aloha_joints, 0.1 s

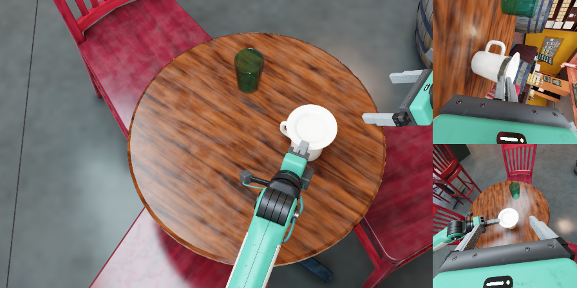R joints 14 74 26 140 78 -90 -136, 451 -390 1073, 74 11 -66, 4 -99 -11, 110. L joints 56 0 -70 87 -126 38 -92, 558 -301 852, 22 -89 -41, 8 -40 91, 4. Torso joints 517. Camera 322 286 2180, 28 -32 -90, -80 -60 -3
[0.977, 0.001, -1.225, 1.513, -2.195, 0.671, -1.598, 0.03, 0.247, 1.285, 0.445, 2.436, 1.366, -1.568, -2.376, 1.00, 0.517]

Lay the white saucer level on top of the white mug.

[0.962, 0.003, -1.230, 1.504, -2.194, 0.645, -1.613, 0.00, 0.247, 1.285, 0.446, 2.436, 1.366, -1.568, -2.376, 1.00, 0.517]
